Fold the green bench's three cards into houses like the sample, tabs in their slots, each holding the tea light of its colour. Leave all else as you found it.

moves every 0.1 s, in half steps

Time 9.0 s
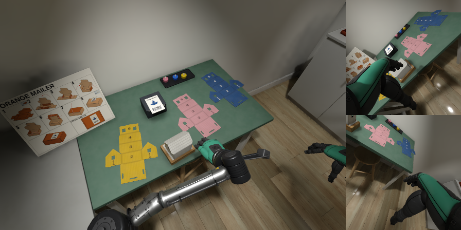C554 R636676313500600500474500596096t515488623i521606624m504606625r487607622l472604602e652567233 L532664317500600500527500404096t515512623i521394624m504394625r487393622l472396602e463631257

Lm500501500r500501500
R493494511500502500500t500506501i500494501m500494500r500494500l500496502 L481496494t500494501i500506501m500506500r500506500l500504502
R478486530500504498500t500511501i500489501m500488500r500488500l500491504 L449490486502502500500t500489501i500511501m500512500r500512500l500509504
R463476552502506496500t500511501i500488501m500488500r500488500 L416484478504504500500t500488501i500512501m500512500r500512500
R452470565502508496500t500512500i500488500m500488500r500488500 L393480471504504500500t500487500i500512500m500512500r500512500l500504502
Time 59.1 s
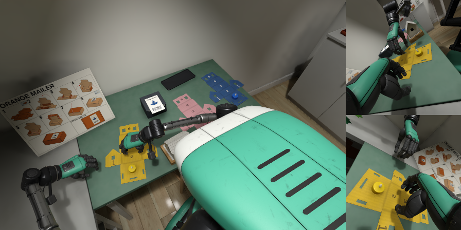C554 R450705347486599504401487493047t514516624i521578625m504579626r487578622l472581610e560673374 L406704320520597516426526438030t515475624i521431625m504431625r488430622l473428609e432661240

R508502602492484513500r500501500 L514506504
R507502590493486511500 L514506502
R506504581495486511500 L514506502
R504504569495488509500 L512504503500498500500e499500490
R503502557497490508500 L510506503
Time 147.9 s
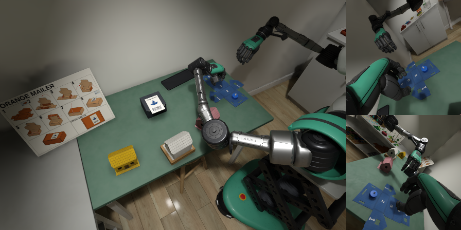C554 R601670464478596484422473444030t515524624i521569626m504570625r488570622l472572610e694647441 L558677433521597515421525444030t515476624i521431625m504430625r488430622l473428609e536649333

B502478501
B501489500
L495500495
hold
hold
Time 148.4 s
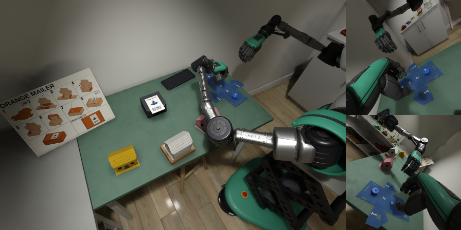C554 R603669466479596485422474444030t515524624i521569626m504570625r488570622l472572610e698647445 L560677435521597515422526443030t515476624i521431625m504430625r488430622l473428609e540649336

hold
hold
R502526500 L502520500
R500554500 L500544500
R500580500 L500564502
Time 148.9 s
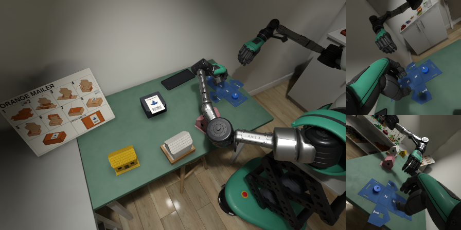C554 R604676466479596485422474444030t515524624i521569626m504570625r488570622l472572610e699649445 L561683435521597515422526444030t515476624i521431625m504430625r488430622l473428609e541651336

R500588502 L500568502
R502592502 L500570502
R502586502 L502566502
R500578500e497522492 L502560502
R500570500 L500554500
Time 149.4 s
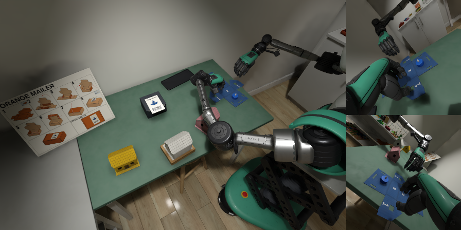C554 R604698467479596484422473444030t515524624i521569626m504570625r488570622l472572610e698657442 L561700436521597515422525443030t515476624i521431625m504430625r488430622l473428609e544658337

R500560502 L500548500e506512503
R502550500 L502540500
R502530500 L500524502
hold
hold
L500498498
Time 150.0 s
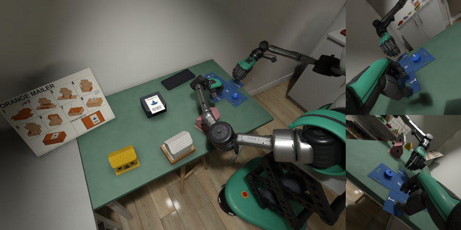C554 R604707467478596485422473444030t515524624i521569626m504570625r488570622l472572610e697661440 L561707436521597515421525444030t515476624i521431625m504430625r488430622l473428609e545660337

R498502498 L500502498
R489512489 L498516500
R479524477500498500500 L494530501500498500500
R475530473 L496536501
R478528479 L498532502
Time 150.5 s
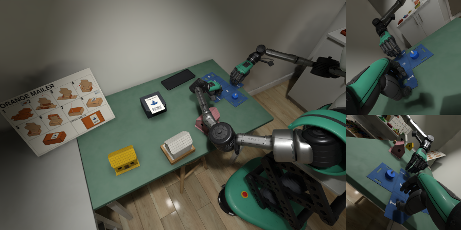C554 R600711463479596484422474443030t515524624i521569626m504570625r488570622l472572610e695663439 L560712436521597515422525443030t515476624i521431625m504430625r488430622l473428609e546662338

R486524486 L502526502
R493522491 L502520502
R497512496
R498506498
Lt499500500
Rt500499501 L500506500500500498500
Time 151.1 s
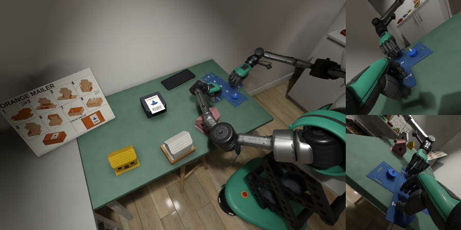C554 R599714461479597485422474443029t515525624i521569626m504570625r488570622l472572610e693664438 L560715436520597515422525443030t515476624i521431625m504430625r488430622l473428609e547663339

hold
Rt500498501
R500506502t500498500
R499496508
R502488516
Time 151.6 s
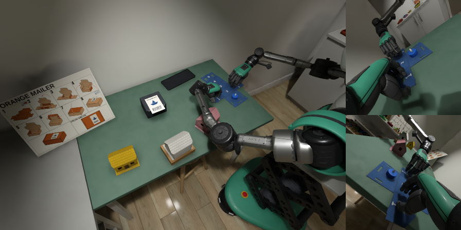C554 R599714462479597485422474443029t515525624i521569626m504570625r488570622l472572610e692664439 L560715436521597515422526443030t515475624i521431625m504430625r488430622l473428609e547663339

R519484527 Lt500501501
R538490533
R546500534t500501500 Lt499502501
R539508529
R524512519
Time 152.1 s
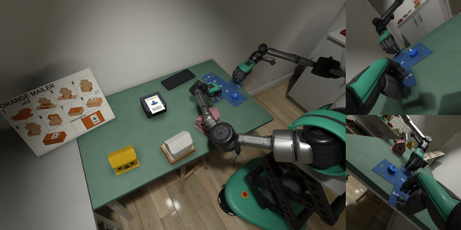C554 R606713469478596485422473443030t515524624i521569626m504570625r488570622l472572610e695663439 L560715436521597515422525443030t515475625i521431625m504430625r488430622l473428609e547663339

R509516507e498496502 Lt499502500
hold
hold
hold
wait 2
R494502497 L505504505
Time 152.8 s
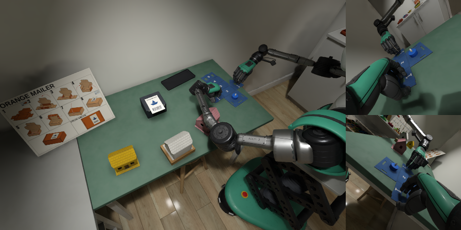C554 R608715470479596484422473443030t515525624i521569626m504570625r488570622l472572610e695662439 L560715436521597515422526443030t515475624i521431625m504430625r488430622l473428609e548663339

R489502493 L511502509
R485502490 L515502512
R487500492 L515502510t499501500
L511502505
R496500498 Lt499496500
